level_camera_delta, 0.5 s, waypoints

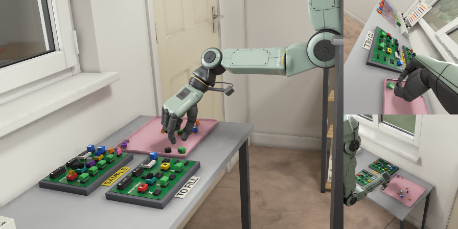R -23 516 1300, -16 98 14, -83 -6 -55, 9, tips 20 36 148, 21 76 150, 8 52 89, -13 48 80. Camera 576, -3 32 95, 100 9 0

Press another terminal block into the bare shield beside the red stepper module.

R501506501501499499499t500500500i500500500m500500500r500500500
